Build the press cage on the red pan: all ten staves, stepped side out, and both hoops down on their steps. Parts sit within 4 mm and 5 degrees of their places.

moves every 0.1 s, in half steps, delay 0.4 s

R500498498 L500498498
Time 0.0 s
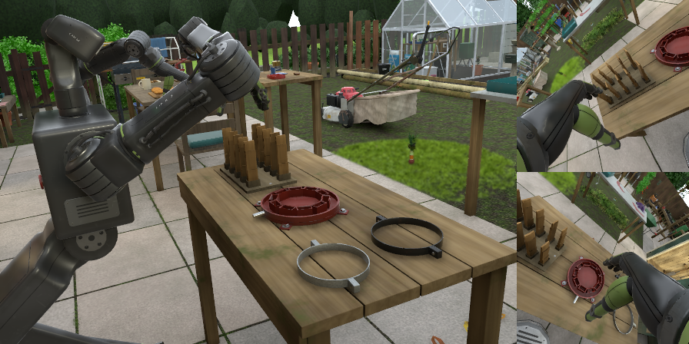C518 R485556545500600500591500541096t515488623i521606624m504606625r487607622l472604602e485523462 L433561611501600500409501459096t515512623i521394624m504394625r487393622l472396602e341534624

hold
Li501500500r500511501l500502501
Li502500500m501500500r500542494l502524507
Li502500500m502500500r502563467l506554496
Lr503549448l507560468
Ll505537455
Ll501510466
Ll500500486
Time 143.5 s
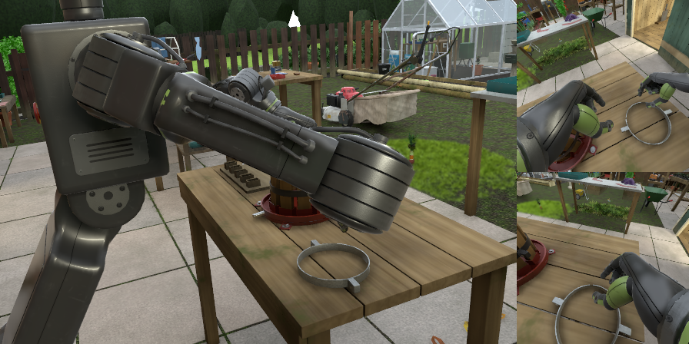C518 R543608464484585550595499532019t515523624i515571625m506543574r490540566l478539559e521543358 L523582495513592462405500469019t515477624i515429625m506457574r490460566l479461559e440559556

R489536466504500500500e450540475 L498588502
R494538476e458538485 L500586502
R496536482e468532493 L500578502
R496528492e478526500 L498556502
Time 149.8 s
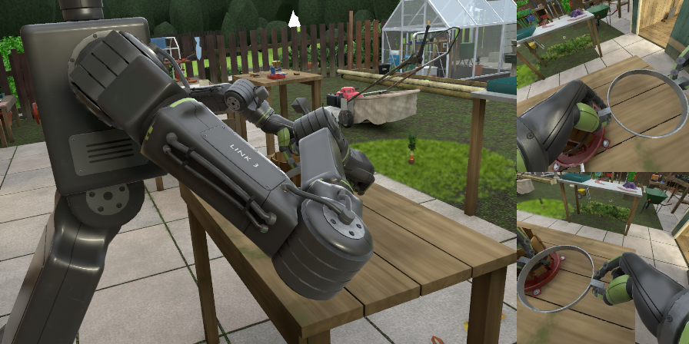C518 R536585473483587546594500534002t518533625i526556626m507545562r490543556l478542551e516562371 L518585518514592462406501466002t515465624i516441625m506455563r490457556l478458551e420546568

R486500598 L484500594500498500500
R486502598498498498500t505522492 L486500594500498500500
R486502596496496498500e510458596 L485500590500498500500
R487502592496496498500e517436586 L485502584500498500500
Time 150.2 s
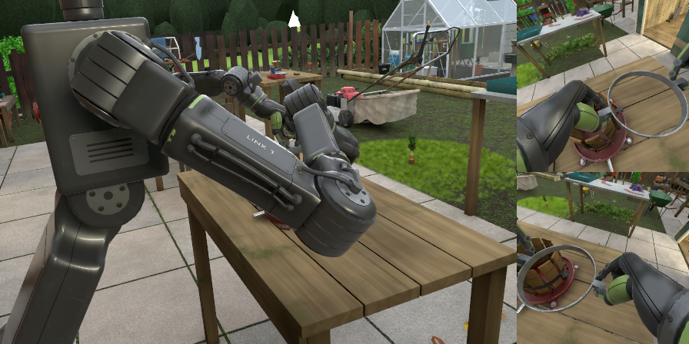C518 R533582493483589542593501536002t516533625i523556626m507545562r490543556l478542551e520563390 L515582537515591462407500464001t516464624i516441624m506455563r490457556l478458551e412539571

R491506574498498498500t506522492e513438570 L489508568500498500500
R493516540e505464542 L495516536t503482493i503517493
R496516512e498490516 L498518508
R498508500 L500510494500500500500
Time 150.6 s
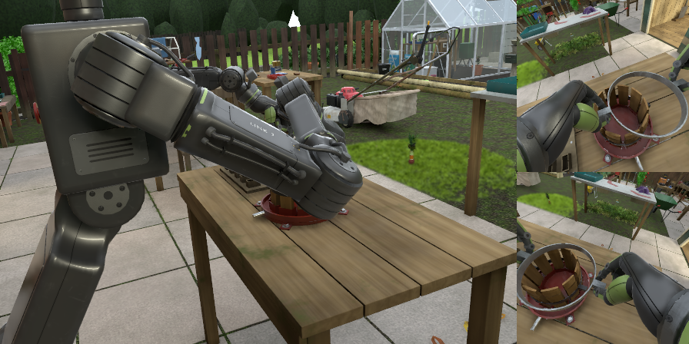C518 R531583515483591539592501539002t517533625i523556626m507545562r490543556l478542551e521558412 L511583559516591463407500462001t515464624i516441624m506455563r490457556l478458551e405534572

Rt507523491
hold
hold
R500496498498500500500
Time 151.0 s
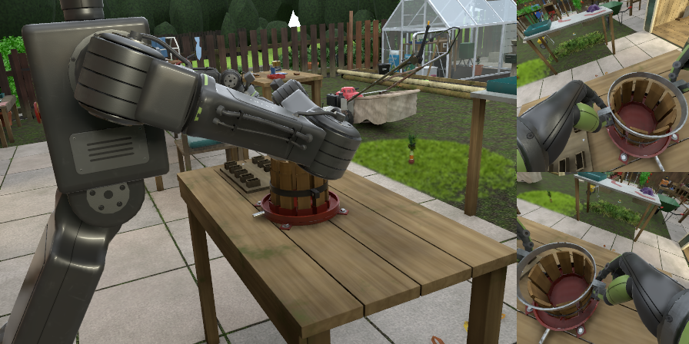C518 R529587526484591537592500539003t518533625i523556626m507545562r490543556l478542551e522550421 L510586570516591463408500461001t516464624i516441624m506455563r490457556l478458551e404534572

R504494498496500500500 L504500492496500502500
R506496496 L508502490
R502502496 L506504492
R500506498 L502508492
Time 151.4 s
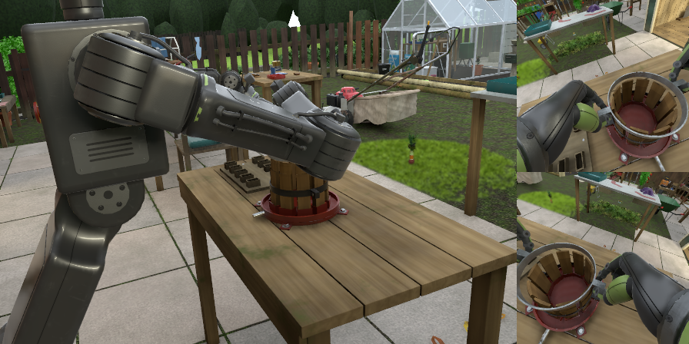C518 R529587526484591537592500539002t519533625i523556626m507545562r490543556l478542551e522550421 L510586570516591463408501461001t516464624i516441624m506455563r490457556l478458551e404534572

R498508498 L498510492
R496508498 L498510492
R498508498 L500510492
R498508498 L500510492
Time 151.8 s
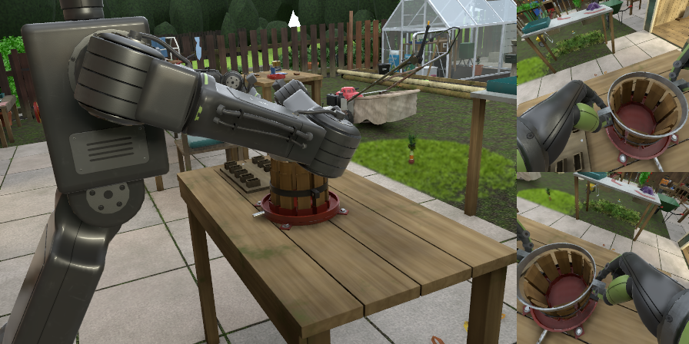C518 R531588526484592536592501539002t519533625i523556626m507545562r490543556l478542551e522550422 L511588570516591461408499461001t516464624i516441624m506455563r490457556l478458551e405535572

R498508498 L500510492
R498508498 L500510492
R498510498 L500510492498502500500
R498510498 L500510492
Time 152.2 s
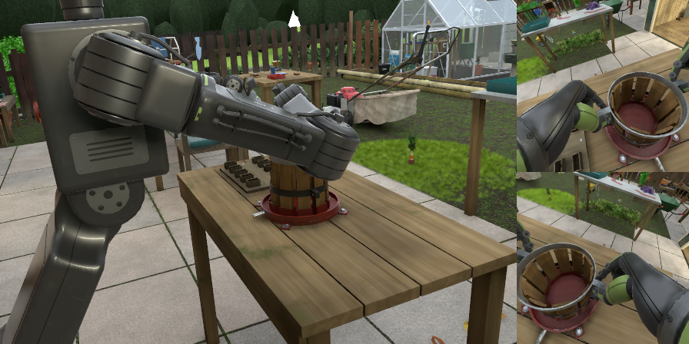C518 R531590526484592536592501539002t519533625i523556626m507545562r490543556l478542551e522551422 L510590570516591461408499460001t516464624i516441624m506455563r490457556l478458551e405536572

R498508498 L500508492500500500500
R498508496 L500508492
R498508496 L500510492
R498508498 L500510492
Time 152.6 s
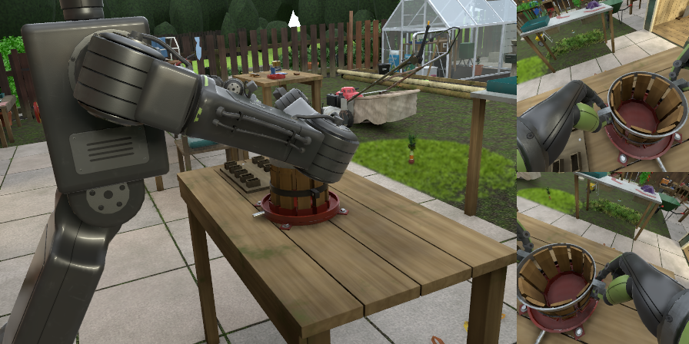C518 R531593526484592536592501539002t519533625i523556626m507545562r490543556l478542551e521552421 L510593570516591461408499461001t516464624i516441624m506455563r490457556l478458551e406537571

R498508498 L500510492
R498508498 L500510492
hold
R498496498 L498496494
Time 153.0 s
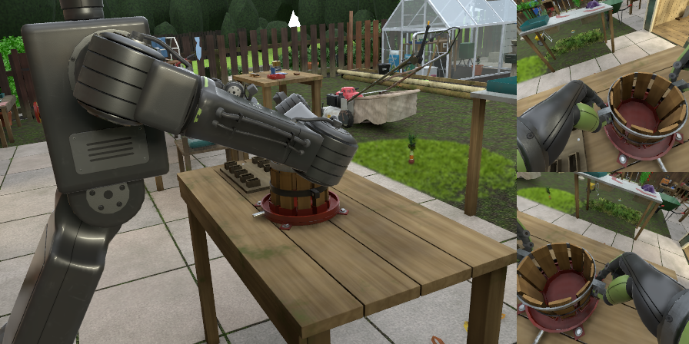C518 R531595526484592536592501539002t519533625i523556626m507545562r490543556l478542551e521553421 L511595570516591461408499461001t516464624i516441624m506455563r490457556l478458551e406538571

hold
hold
hold
hold
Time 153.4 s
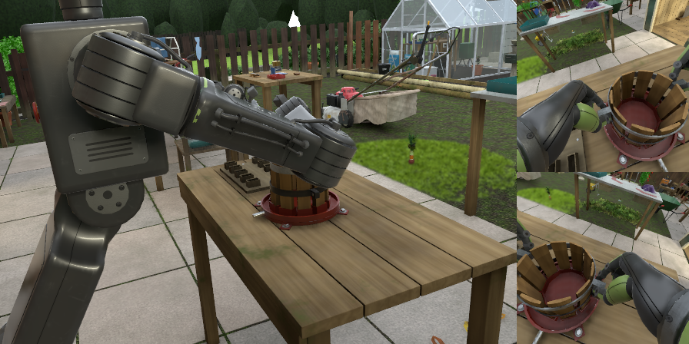C518 R531596526484592536592501539002t519533624i523556626m507545562r490543556l478542551e520553421 L511596570516591461408499461001t516464624i516441624m506455563r490457556l478458551e406538571

hold
Rt503511497i497487495 L500498492t502491497i502509497
Rt500499500i500499500 Lt500501500i500501500
Rt500498500i501502500 Lt500502500i500498500
Rt501497500i502504500 Lt500504500i500496500
Rt500491499i500512499m500499503r500499502l500499501 Lt500511500i500490500m500500502r500501502l500501501
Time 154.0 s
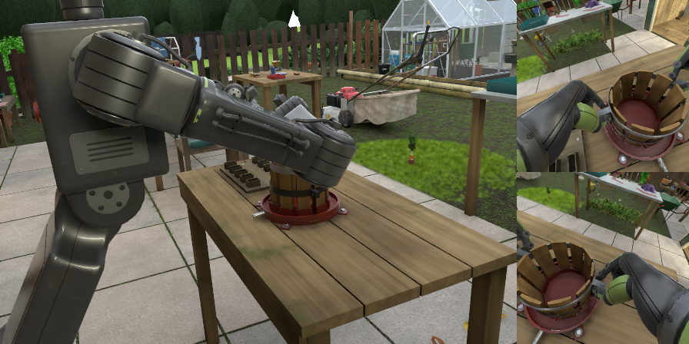C518 R531596526484592536592501539002t519533625i523556626m507545562r490543556l478542551e520553421 L510596570516591461408499461001t516464624i516441624m506455563r490457556l478458551e406538571

Rt498490499i497513499m500499506r500496504l501497503 Li500490501m500503504r500503503l501502505
Rt497495500i495509500r500499505l501498505 Li499495501m500502508r500502506l500501504
Rt497499500i494503500m500500506r500499503 Lm500501507r500501504l501502504
R502492494m500500506r500501504l500500502 L498490500m500499506l500501504
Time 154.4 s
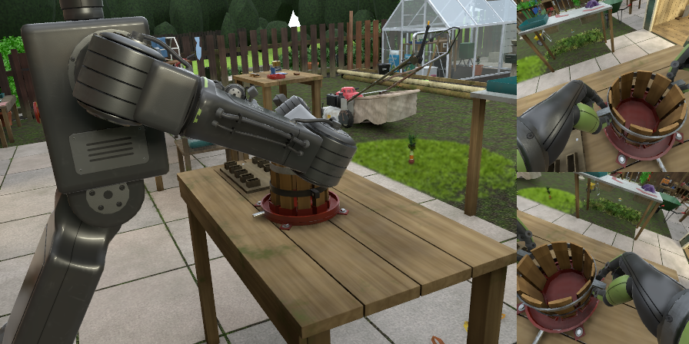C518 R530596526483592536592501539010t519528625i524562626m507545563r490543556l478541551e520553421 L511596569516591461408499461010t516470624i516435625m506455563r490457556l478459551e406538571

R504482488i497499500l500500502 L494480506r500500502l501501504
R512464476r500501503 L490462520r500500502
R519442460r500500502l500500502 L485442536m500499502r500500502
R523430450i499500500m500500501 L479430548r500500502
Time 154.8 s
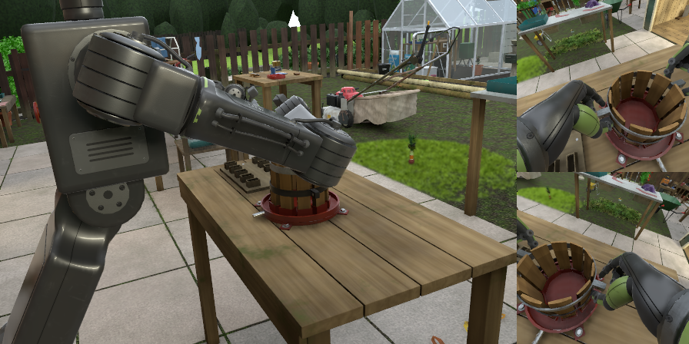C518 R530596526483592536592501539020t516523624i518571626m507544570r490541561l479539556e520553421 L511596569516591461408499461018t515477624i515430626m506457571r490460561l479461556e406538571

R527432444t499500500r500499501l501500502 L477430552m500500501r500500502
R525444450498500502500r500499501 L479442546r500500502
R517462466 L485460532
R508480480r500499501 L492478518
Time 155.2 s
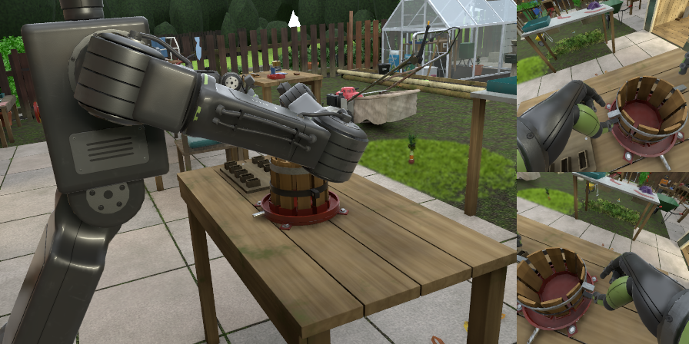C518 R534586520484592536592501539019t516523624i516570626m507544574r490542564l478539558e524549417 L508587576516591461408499461019t515477624i515430626m506456574r490460564l479461559e404535572

hold
R500496496
hold
hold
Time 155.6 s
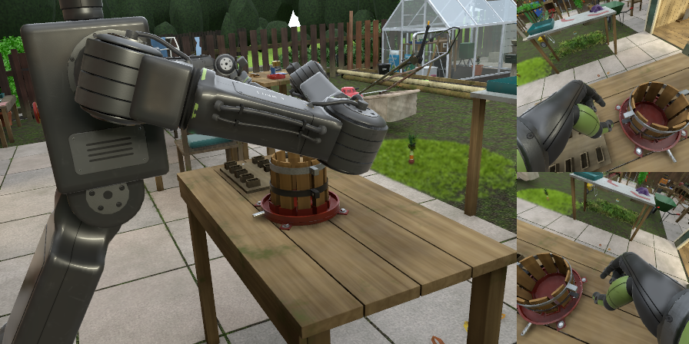C518 R539576511483592535592502539019t515523624i515570626m507544574r490540566l479539559e529543407 L504576586516591461408499461019t515477624i515430626m506457574r490460566l479461559e402530572

hold
hold
R500498494 L498496494
hold
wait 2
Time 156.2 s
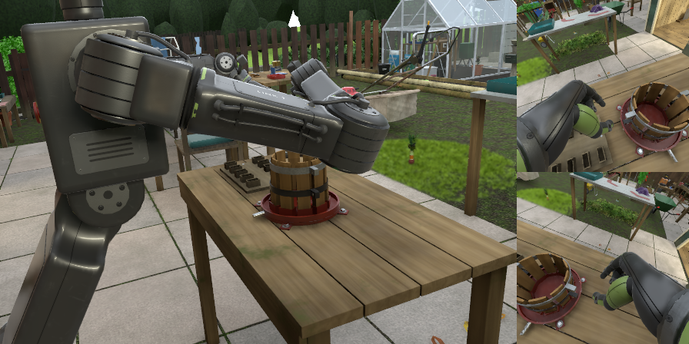C518 R539576511483592535592502539019t515523624i515570626m507544574r490540566l479539559e529543407 L504576586516591461408499461019t515477624i515430626m506457574r490460566l479461559e402530572

hold
hold
hold
hold
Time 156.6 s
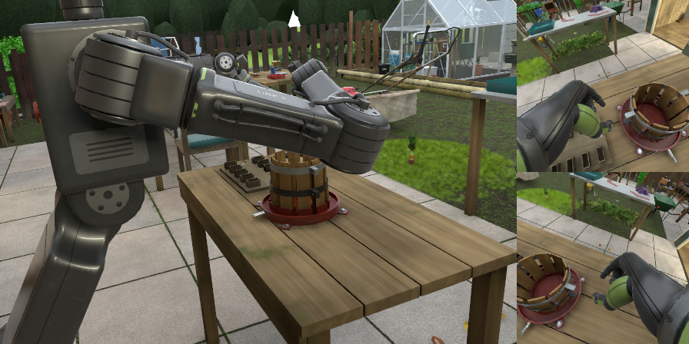C518 R539576510483592535592502539019t515523624i515570626m507544574r490540566l479539559e529543407 L504576585516591461408499461019t515477624i515430626m506457574r490460566l479461559e402530572

hold
hold
hold
hold
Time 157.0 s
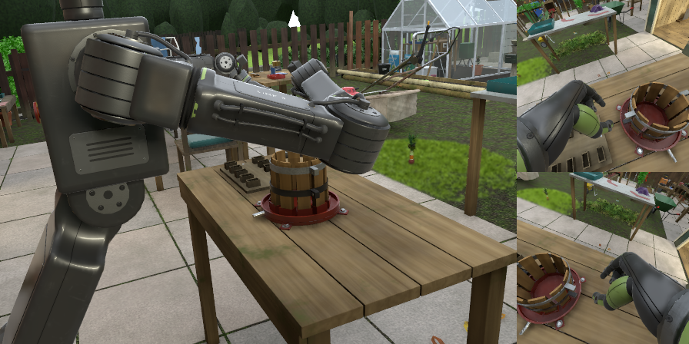C518 R539576510483592535592502539019t515523624i515570626m507544574r490540566l479539559e529543407 L504576585516591461408499461019t515477624i515430626m506457574r490460566l479461559e402530572

hold
hold
hold
hold
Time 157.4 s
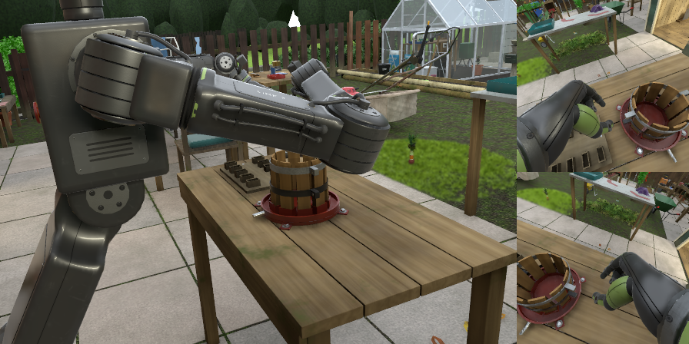C518 R539576510483592535592502539019t515523624i515570626m507544574r490540566l479539559e529543407 L504576585516591461408499461019t515477624i515430626m506457574r490460566l479461559e402530572

done
